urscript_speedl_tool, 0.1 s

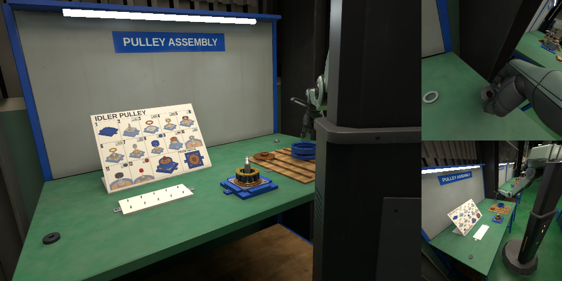R 485 310 1294, -21 96 21, 67 -2 75, 26, tips 19 25 148, 20 87 150, 8 52 80, -13 49 71. Base. Camera 352, -2 23 97, 100 7 0

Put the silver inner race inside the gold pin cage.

speedl(in_tool([0.036, 0.005, -0.106, 0.00, 0.00, 0.00]), a=5)
rq_move(232)
set_thumb([0.000, 0.000, 0.000])
set_index([0.000, 0.000, 0.000])
set_middle([0.000, 0.000, -0.015])
set_ring([0.000, 0.003, -0.020])
set_base([0.000, 0.000, 0.00])
